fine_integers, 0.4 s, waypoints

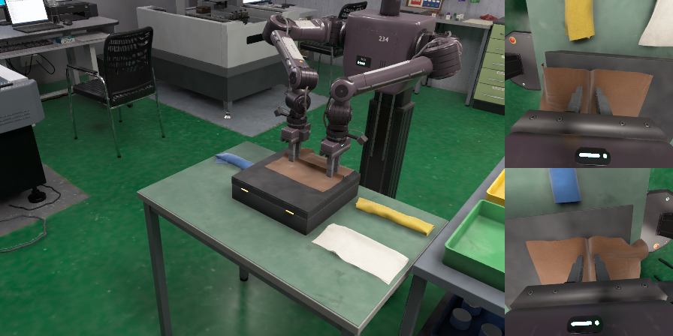R 522 -52 103, 0 0 -100, -100 1 0, 20. L 521 105 103, 0 0 -100, 100 -1 0, 23. Base. Camera 1622 733 797, -65 -58 -48, -67 74 1
52248,-5239,10339,-22121,22247,-3,1977,52069,10531,10340,22294,22085,-27,2329,0,0,0

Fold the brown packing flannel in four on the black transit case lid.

52250,-5258,10169,-22127,22267,0,1970,52073,10551,10163,22299,22088,-37,1929,-2,-5,-1
